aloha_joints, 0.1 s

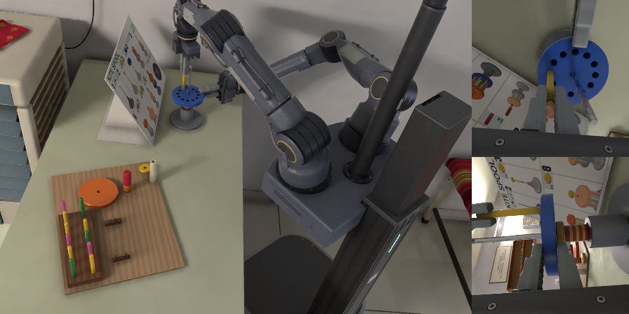R joints 21 91 37 71 52 43 -57, 577 110 110, 18 98 0, 0 0 -100, 14. L joints 1 56 16 58 -35 74 -79, 624 159 197, 0 -1 -100, -98 18 0, 8. Torso joints 563. Base. Camera -441 1001 1100, 49 -54 -69, -64 -75 14
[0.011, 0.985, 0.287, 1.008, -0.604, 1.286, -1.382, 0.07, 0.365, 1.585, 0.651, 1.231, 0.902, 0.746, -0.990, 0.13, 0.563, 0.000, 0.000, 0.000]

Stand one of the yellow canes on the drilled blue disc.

[0.016, 0.999, 0.284, 1.013, -0.608, 1.268, -1.381, 0.00, 0.365, 1.585, 0.651, 1.230, 0.902, 0.748, -0.992, 0.00, 0.563, 0.000, 0.000, 0.000]
